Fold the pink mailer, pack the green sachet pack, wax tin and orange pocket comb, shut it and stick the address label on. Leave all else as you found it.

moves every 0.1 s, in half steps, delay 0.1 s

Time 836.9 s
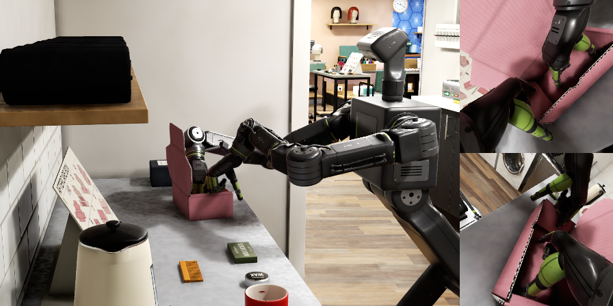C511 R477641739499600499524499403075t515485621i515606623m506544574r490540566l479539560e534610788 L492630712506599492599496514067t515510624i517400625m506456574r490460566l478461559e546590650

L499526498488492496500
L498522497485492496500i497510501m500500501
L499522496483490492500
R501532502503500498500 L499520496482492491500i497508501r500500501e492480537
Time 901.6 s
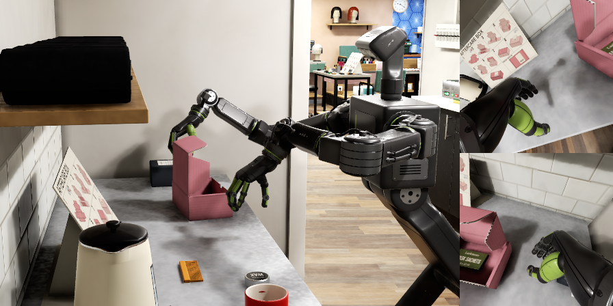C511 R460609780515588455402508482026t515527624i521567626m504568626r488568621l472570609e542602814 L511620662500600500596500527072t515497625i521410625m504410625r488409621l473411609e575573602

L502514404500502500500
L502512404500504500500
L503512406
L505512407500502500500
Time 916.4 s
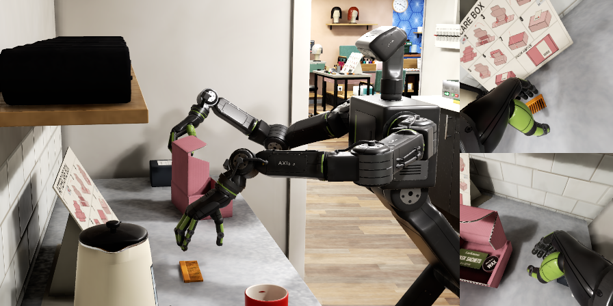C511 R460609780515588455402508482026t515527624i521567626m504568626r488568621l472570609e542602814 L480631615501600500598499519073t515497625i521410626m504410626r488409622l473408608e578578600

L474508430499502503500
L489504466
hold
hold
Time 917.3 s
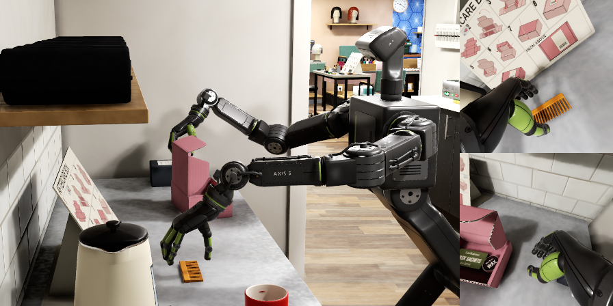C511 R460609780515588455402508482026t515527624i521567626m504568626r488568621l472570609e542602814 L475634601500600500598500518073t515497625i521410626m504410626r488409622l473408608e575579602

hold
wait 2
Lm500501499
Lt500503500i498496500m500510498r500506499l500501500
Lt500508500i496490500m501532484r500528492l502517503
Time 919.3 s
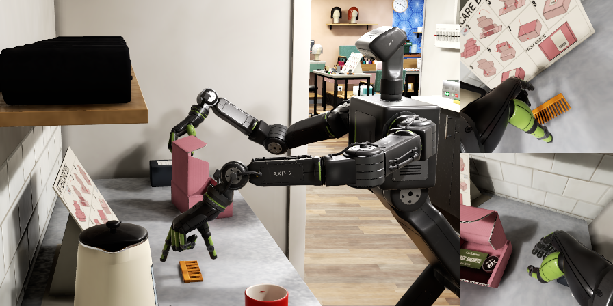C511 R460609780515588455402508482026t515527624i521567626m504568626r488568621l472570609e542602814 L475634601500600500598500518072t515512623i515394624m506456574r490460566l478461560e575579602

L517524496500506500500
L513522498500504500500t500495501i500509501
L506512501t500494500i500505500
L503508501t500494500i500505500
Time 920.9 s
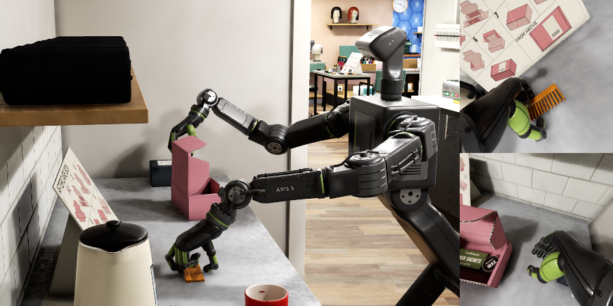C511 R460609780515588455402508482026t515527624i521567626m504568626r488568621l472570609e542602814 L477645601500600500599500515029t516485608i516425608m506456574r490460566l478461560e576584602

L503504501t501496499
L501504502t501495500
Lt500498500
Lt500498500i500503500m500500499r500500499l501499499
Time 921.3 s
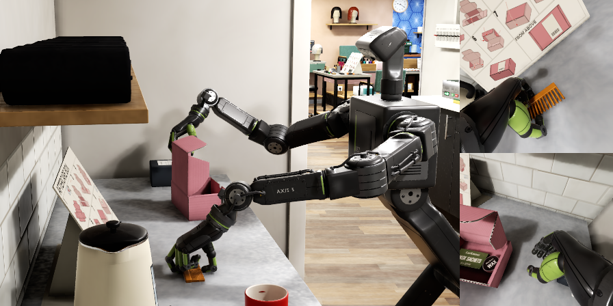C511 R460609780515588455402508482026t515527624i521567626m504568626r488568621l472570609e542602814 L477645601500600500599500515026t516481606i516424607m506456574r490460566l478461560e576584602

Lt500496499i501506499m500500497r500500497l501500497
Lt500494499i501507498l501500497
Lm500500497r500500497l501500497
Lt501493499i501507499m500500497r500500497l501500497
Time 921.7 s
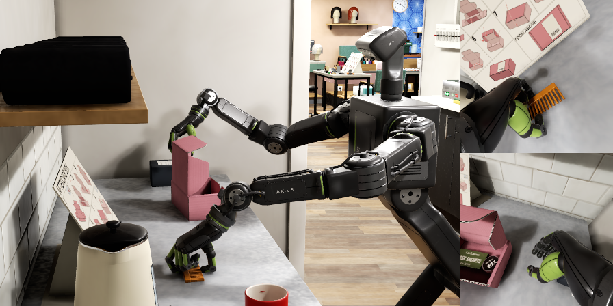C511 R460609780515588455402508482026t515527624i521567626m504568626r488568621l472570609e542602814 L476645601500600500599500515024t516480606i516426607m506456571r490460564l479461557e576584602

Lm500500497r500500497
Lm500500497r500500497l500500498
hold
L503494501m500500497r500499497l500499498
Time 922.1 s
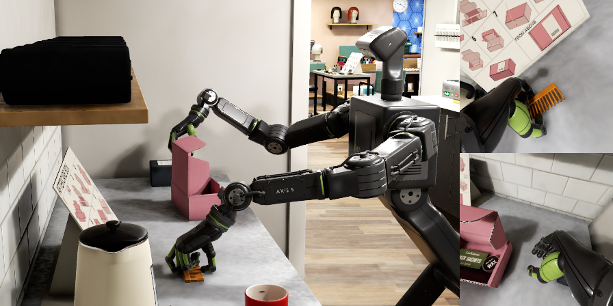C511 R460609780515588455402508482026t515527624i521567626m504568626r488568621l472570609e542602814 L476645601500600500599500515024t516480606i517426607m506456568r490460560l479461554e576584602

L504486499
L503478501m500500497l500499498
L503472501
L503452501m500499498r499499499l500499499
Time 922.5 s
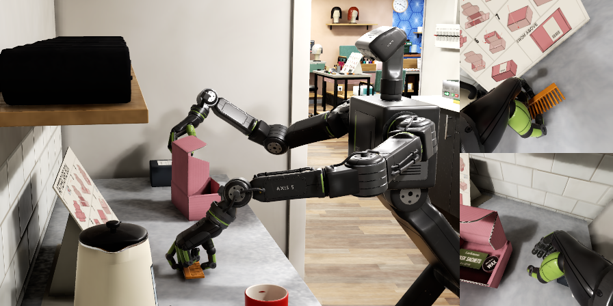C511 R460609780515588455402508482026t515527624i521567626m504568626r488568621l472570609e542602814 L477642601500600500599500514024t516480607i517426608m506456564r491459557l479460552e577583602

L503436501e501472497
L503454501e497474499
Lr500499499l500499499e497490502
hold
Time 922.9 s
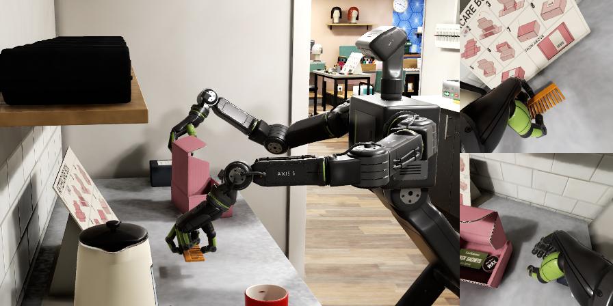C511 R460609780515588455402508482026t515527624i521567626m504568626r488568621l472570609e542602814 L477633601500600500599500515025t516480607i517426608m506455563r490459557l478459551e577578601

hold
L536486524500496500500
L569476548500492500500
L582470556500490500500
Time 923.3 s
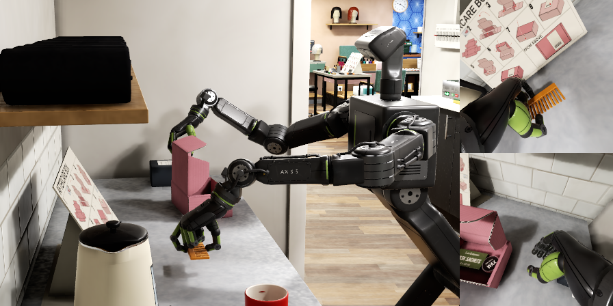C511 R460609780515588455402508482026t515527624i521567626m504568626r488568621l472570609e542602814 L483631606500600500598500518025t516480607i517426608m506455563r490458556l478458551e583577597

L580472557500490500500
L577472556502490499500
L578472558501490497500
L578474558501490497500
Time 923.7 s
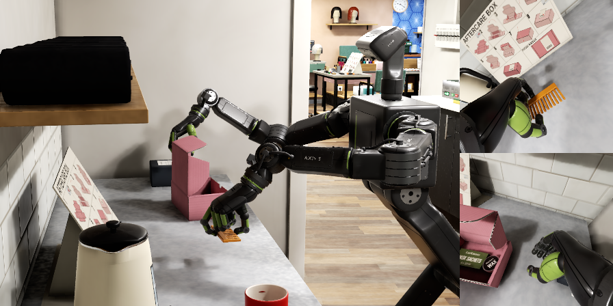C511 R460609780515588455402508482026t515527624i521567626m504568626r488568621l472570609e542602814 L500625619500600500597501525025t516480607i517426608m506455563r490458556l478458551e594575591

L577474559502492499500
L566474569502492499500e509488499
L552478580499494498500e481482508
L530484591499496498500
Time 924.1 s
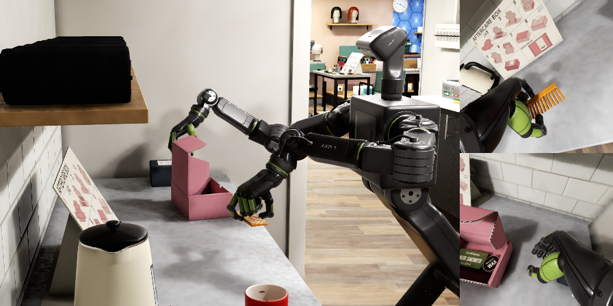C511 R460608780515588455402508482026t515527624i521567626m504568626r488568621l472570609e542602814 L513621631499600500595501531025t516480607i517426608m506455563r490458556l478458551e598573590

L510490597
L497492599
L494494598
L496494597
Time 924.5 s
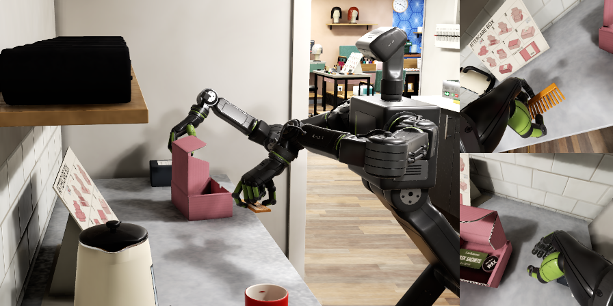C511 R460609780515588455402508482026t515527624i521567626m504568626r488568621l472570609e542602814 L514619655500600500595500532025t516480607i517426608m506455563r490458556l478458551e581571598

L494494598e421492559
L493494597e424488566
L493494597
L493496597
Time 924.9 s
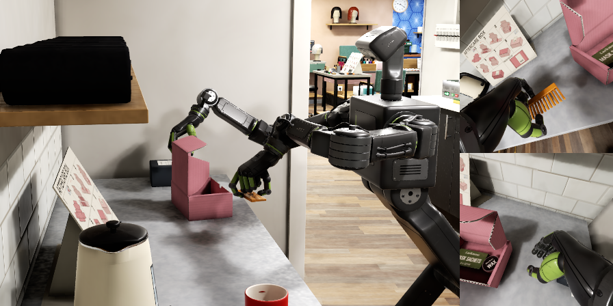C511 R460609780515588455402508482026t515527624i521567626m504568626r488568621l472570609e542602814 L512618676500600500595500532025t516480607i517426608m506455563r490458556l478458551e564570612

L490494596
L487494594
L484496593e451494592
L478498592e458494591
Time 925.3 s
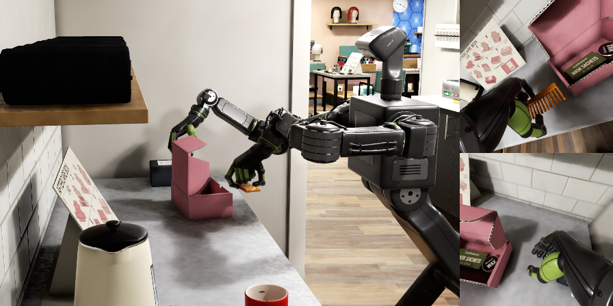C511 R460609780515588455402508482026t515527624i521567626m504568626r488568621l472570609e542602814 L509617695500600500595500532025t516480607i517426608m506455563r490458556l478458551e554570626

L474496590e465498591
L472498590e473498591
L469498589
L469498589
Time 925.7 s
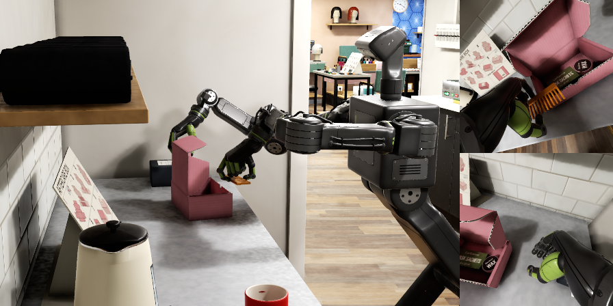C511 R460609780515588455402508482026t515527624i521567626m504568626r488568621l472570609e542602814 L503617716500600499595500532025t517480607i517426608m506455563r490458556l478458551e546568646

L465498584
L445504554
L424510520
L418518490e500510529
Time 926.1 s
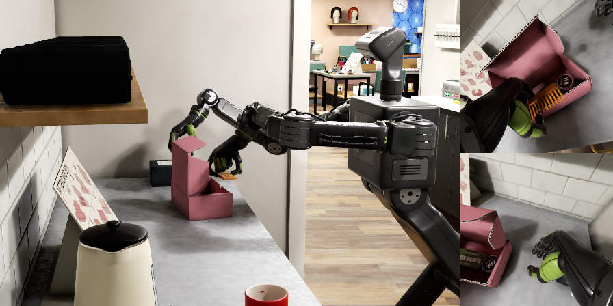C511 R460609781515588455402508482026t515527624i521567626m504568626r488568621l472570609e542602814 L489619731501600499595500532025t517480607i517426608m506455563r490458556l478458551e544570668

L423528475e501512519
L447546478
L474564486501500502500
L492566491
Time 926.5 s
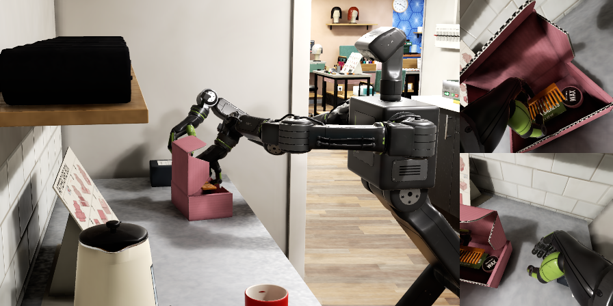C511 R460609780515588455402508482026t515527624i521567626m504568626r488568621l472570609e542602814 L478627728501600500595499532025t517480607i517426608m506455563r490458556l478458551e544573671

L499560496
L502542496e503536505
L503526498e503532508
L502510496
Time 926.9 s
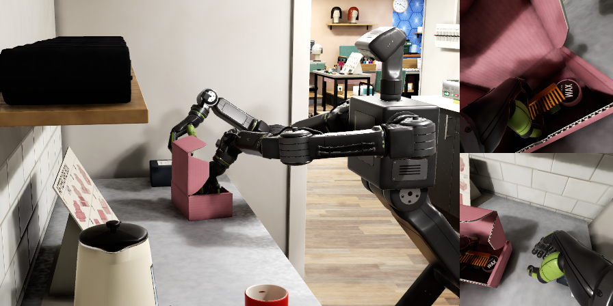C511 R460609780515588455402508482026t515527624i521567626m504568626r488568621l472570609e542602814 L477639728500600500595500532025t517480607i517426608m506455563r490458556l478458551e544583671

hold
hold
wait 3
L502496496
hold
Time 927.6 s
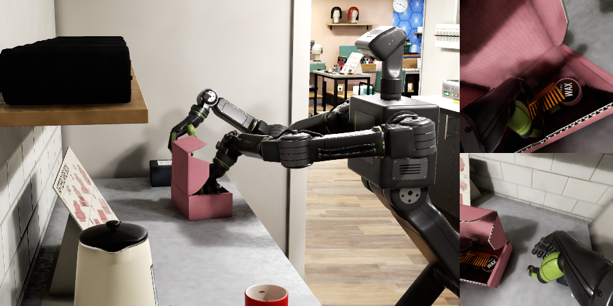C511 R460609780515588455402508482026t515527624i521567626m504568626r488568621l472570609e542602814 L477640727500600500595500532025t517480607i517426608m506455563r490458556l478458551e544583671

hold
L503498498
hold
Lt500495499i501505499r500499500
L503494498t500498500i500502500
L503490498t500501500i500499500r500501500
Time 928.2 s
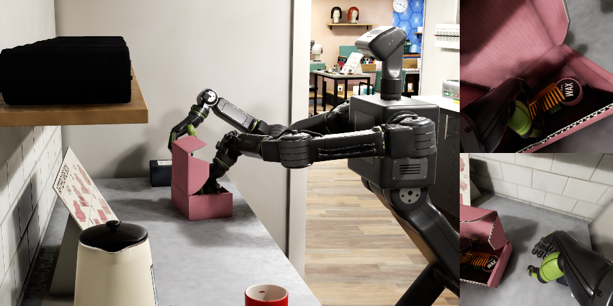C511 R460609780515588455402508482026t515527624i521567626m504568626r488568621l472570609e542602814 L477640727500600500595500532025t517480607i517426608m506455563r490458556l478458551e544583671

L503490498t499503501i499497500r500501500
L503486498t499505503i499495501
L503462498t498507505i499493505m500501505r500501504l500502503
L504436499t499505504i499495505m500502507l500501503
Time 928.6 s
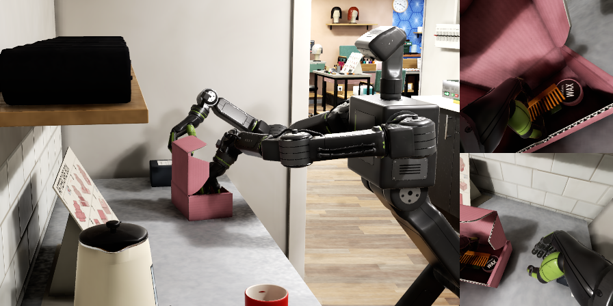C511 R460609780515588455402508482026t515527624i521567626m504568626r488568621l472570609e542602814 L477638727500600500595500532030t516484608i516423608m506455563r490458556l478458550e544583671

L517420503m500502507r500501507l501502506
L534420508m500500506l501501503
L560440517i500501500m500499504r500500504e498468494
L582462524m500499503r500500502l500500502e499478498
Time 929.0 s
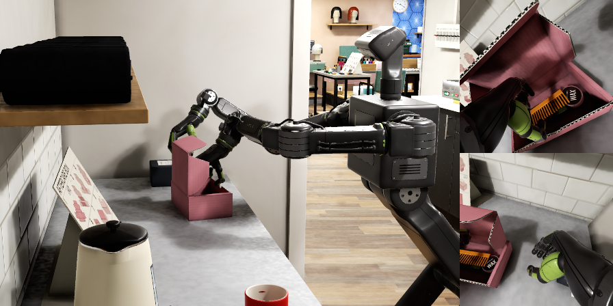C511 R460609780515588455402508482026t515527624i521567626m504568626r488568621l472570609e542601814 L482621729499600500595501532036t515489612i515418613m506457572r490460564l479461556e544574668

L583460523498500504500t500500499r500500502l500500503e502462496
L576446519497500509500l500500502e504444502
L561424512494500516500l500500502e506438505
L547418504494500519500e510430508
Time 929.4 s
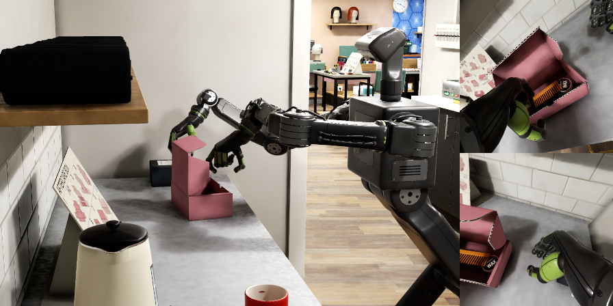C511 R460609780515588455402508482026t515527624i521567626m504568626r488568621l472570609e542602814 L496612733495600499595505532036t515488612i515418613m506456574r490460566l478461559e544566667

L526448502e510446508
L509482499
L502498499500500500500
hold
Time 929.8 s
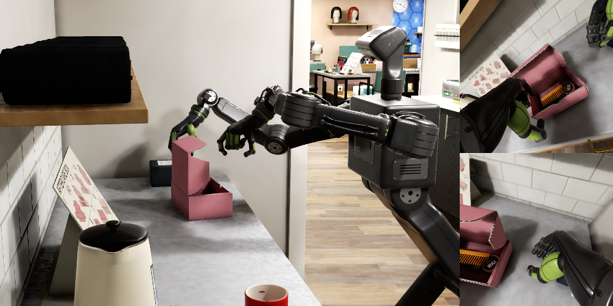C511 R460609780515588455402508482026t515527624i521567626m504568626r488568621l472570609e542602814 L502601734487599496594514531036t515488611i515418613m506456574r490460566l478461560e546556668

hold
Lt501502503i500497503m500500504r500500501
Lt503508509i501489510m499497521r500503512l501502505
Lt501516512i503481511m498475542r498488540l501500525
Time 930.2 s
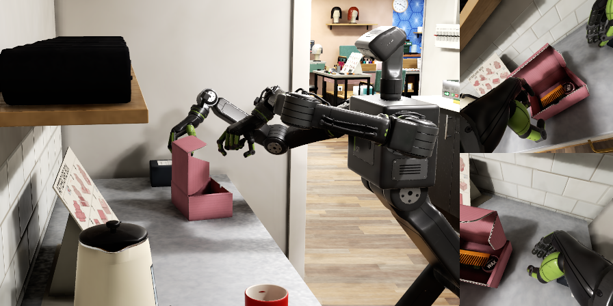C511 R460609780515588455402508482026t515527624i521567626m504568626r488568621l472570609e542602814 L502601734487599496594514532037t515489612i515417614m506457575r490460566l478461560e546556668

Lt500519508i505482506m498452543r497458553l497476545
Lt499514502i505492501m499444525r497433537l492441537
Lt499506500i503497500m500468509r500454514l493439514
Lt499503499m500482500r501478500l497465497
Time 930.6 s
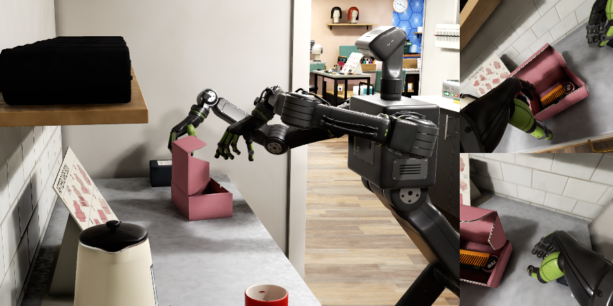C511 R460609780515588455402508482026t515527624i521567626m504568626r488568621l472570609e542602814 L502601734487599496594514531095t516510624i520396625m504404626r487408623l473420610e546556668

Lr500490498l500489495
R504500492 L503494498t499493501i500508501m500504499r500502499l500503502
R511512466 L501484497498500501500t500484501i500515501m500511500r500510499l500506503
R520524438 L499472498499500503500t500485501i500514501m500512500r500511500l500507503
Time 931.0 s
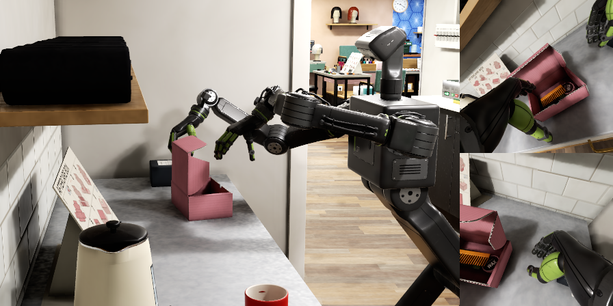C511 R460609779515588455402508482026t515527624i521567626m504568626r488568621l472570609e542603814 L502601734487599496594514531092t515507624i521401625m504399625r488400622l472402605e546555668

R523530424500498500500 L499466498499500503500t500488500i500511500m500512500r500511500l501507503
R523532424 L499466498499498503500t500488500i500511500m500512500r500512500l500511502e508470509
R519532436 L497466499498498504500t500487500i500510500m500512500r500512500l500515501e512460511
R515534451 L494466499498500504500t500489500i500511500m500512500r500512500l500512500e511468509
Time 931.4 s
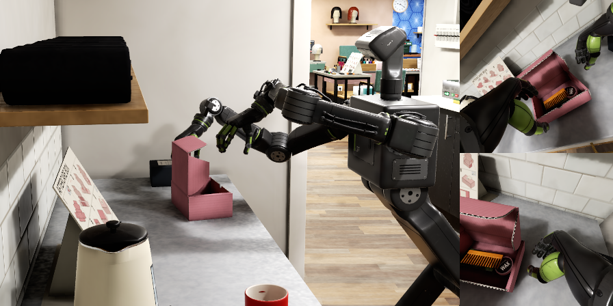C511 R465616765515588455402508481026t515527624i521567626m504568626r488568621l472570609e544609811 L501595734485599495593516532062t515491624i521415626m504413625r488414622l473412609e547551669

R510530469 L494468499499502503500t500490500i500512500m500512500r500512500l500510500
R507526486 L493470497499500503500t500491500i500513500m500512500r500512500l500512500
R504520495 L489470495t500491500i500506500m500511500l500505500
R503520498t499500500 L489470495499500503500t500497500i500506500m500506500r500505500l500505500
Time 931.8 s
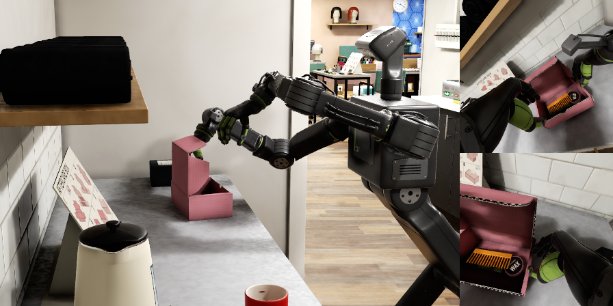C511 R467622758515588455402507481026t516526624i521567626m504568626r488568621l472570609e546614809 L499588734483598494593518532033t515478625i521431626m504429626r488429622l472429610e549546670

R502522496 L484476494t500496500m500504500r500504500
L477484491499500503500t500497499i500504499m500502499
Rt495499501 L473490489t501487497i500507498m500504499
L470492489t500498500i501500500m500501500
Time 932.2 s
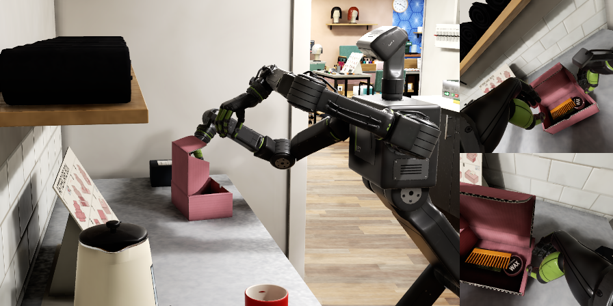C511 R467623759515588454402507481026t518527624i521567626m504568626r488568621l472570609e546614809 L495583733481598493593520532021t515472624i521437626m504436625r488436622l472433609e549545670

Rt494500500 L470494489m500499501
Rt493500500 L472494488i500496501
L472494488m500499500
Rt492501500 L470494489
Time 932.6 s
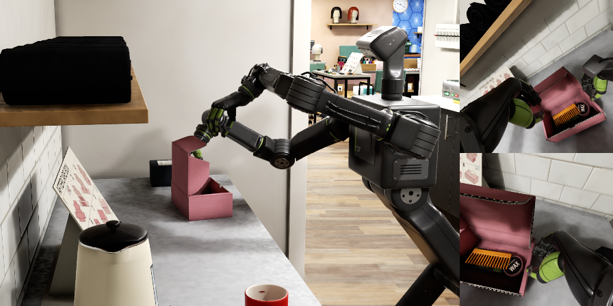C511 R466623759515588454402508481027t518526625i521567626m504568626r488568621l472570609e545614809 L488582731481598493593520532018t515469624i521436625m504436626r488436622l472434609e549546670

L470496489
L470496489502500499500e502498503
Rt492501500 L470496489
L470496489
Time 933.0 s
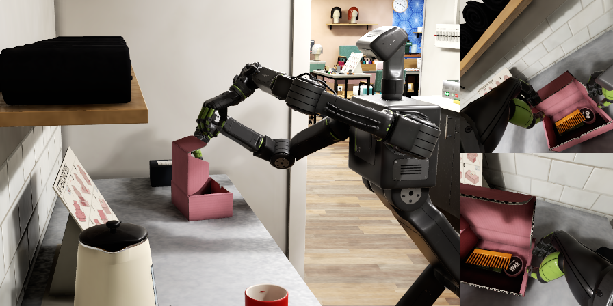C511 R466622758516588454402508481026t517526625i521567626m504568626r488568621l472570609e545614809 L482581729482598494593519532018t515470624i521436626m504436625r488436622l472434609e549546671

Rt491501499 L469498487
L471498486
L472498488
Rt491501499 L470498489500500500500
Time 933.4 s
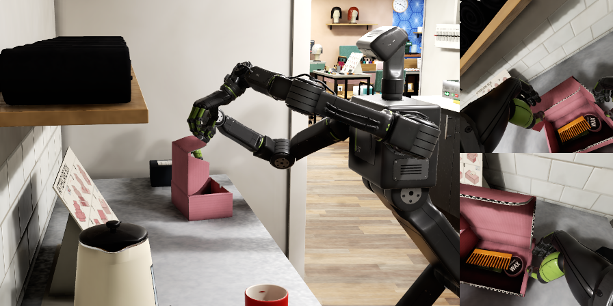C511 R466622758516588454402508481027t516526624i521567626m504568626r488568621l472570609e545614808 L475581726482598494593519532019t515470624i521436626m504436625r488436622l472434610e548547672

L469498490
L470500489502500499500
Rt491502500 L470500489
Rt490502500 L470500489
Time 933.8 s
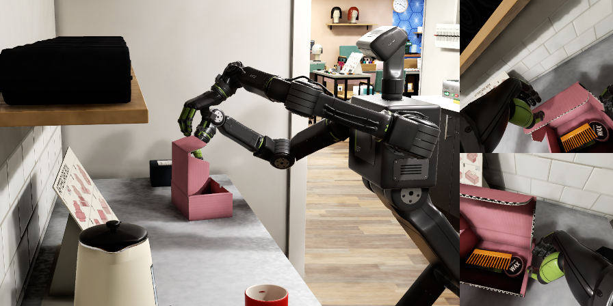C511 R466622758515587454402507481027t516526624i521567625m504568626r488568621l472570609e545614808 L469581724483598494593518532019t515470624i521436626m504436625r488436622l472434609e548549675

L470500489500500500500
Rt490502499 L473504489501500497500
L486518493502500496500
L498530497501500494500
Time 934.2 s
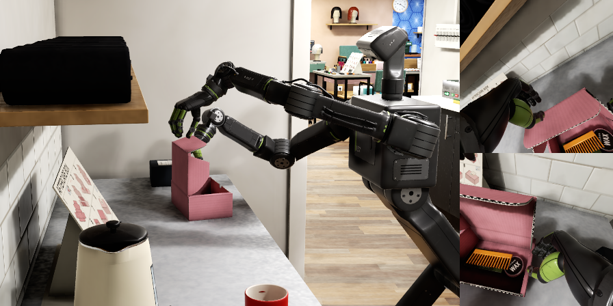C511 R466622758515587454402508481026t516526625i521567626m504568626r488568621l472570609e545614808 L462582722485599495593516532019t515470624i521436626m504436625r488436622l472434610e548552680

L504534499503500493500
Rt490502499 L508532502503500491500
L514528503504500488500
Rt490502499 L518528505505500487500t500501500
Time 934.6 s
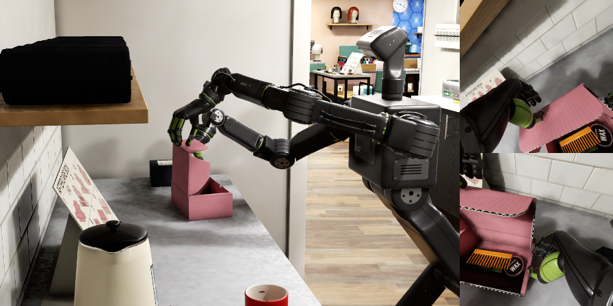C511 R466622758516587454402508481026t515526624i521567626m504568626r488568621l472570609e545614808 L463588722490599496594511532018t515469624i521436626m504436625r488436622l472434610e547555680

L521526505505500487500t500502500
L523524506502500489500
L529522507498500501500t500502501
L533520509497500509500
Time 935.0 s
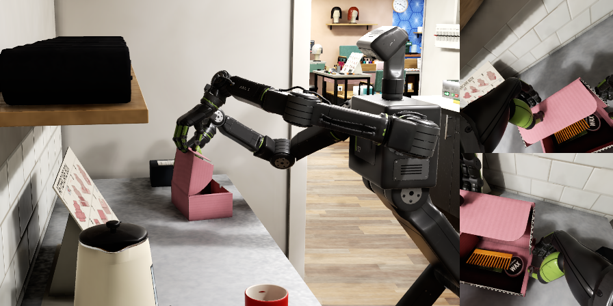C511 R467622758515587454402507481026t515527624i521567626m504568626r488568621l472570609e545614808 L468594724498600499595502532019t515470624i521436626m504436625r488436622l472434610e546557677

L533522506
L532524507500500500500
L533526509498500504500
Rt491501500 L533526509495500511500i500501500
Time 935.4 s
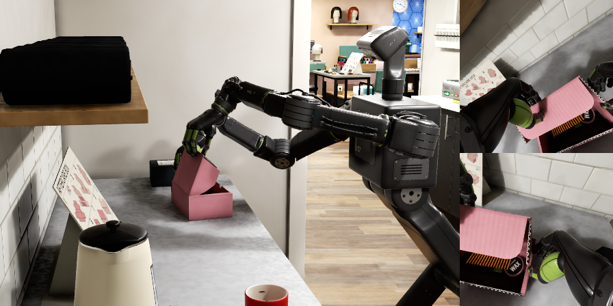C511 R467622758515587454402507481026t515527624i521567626m504568626r488568621l472570609e545614808 L474597726494600498595506532021t515471625i521435626m504435625r488436622l472434610e545558672

L523522506497500509500e499500488
Li500504499m500503499
Li500505499m500505499r499502499
Rt492500499 Li500506498
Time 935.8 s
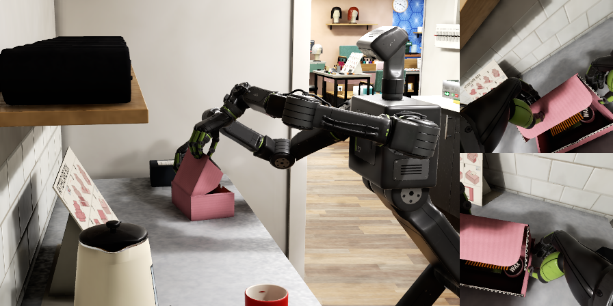C511 R466622758515588454402507481025t514527625i521567626m504568626r488568621l472570609e545614808 L477598727487599496594514532024t515471625i521432626m504433626r488434622l472434610e545557670

Li500507498m500506499
L509518503t500506500i500500499m500499500r500495500l500493500
L515524504501498497500t500511499i500496499m500495499r500494500l500491500
Rt493500499 L521530505501494497500t500511499i500496499m500494499r501492500
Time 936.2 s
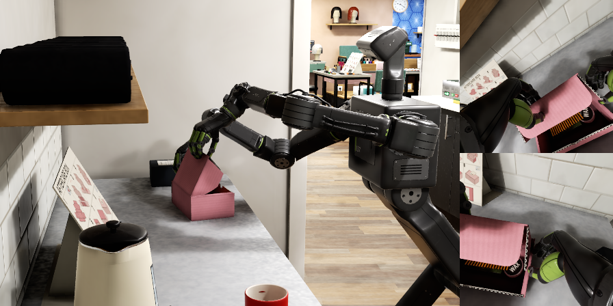C511 R466622758516588454402508481026t514526624i521567626m504568626r488568621l472570609e545614808 L478599727487599496594514532029t515474625i521430625m504431626r487431622l472430610e545557670

L521532505t500508499i500499499r501494499
L514524503498498501500m501499500r500497500
L511526502498500504500t501497500i500499500m501499500r500504500l500503500
Rt492500500 L508524502499500506500t501488499i500501500m500500501
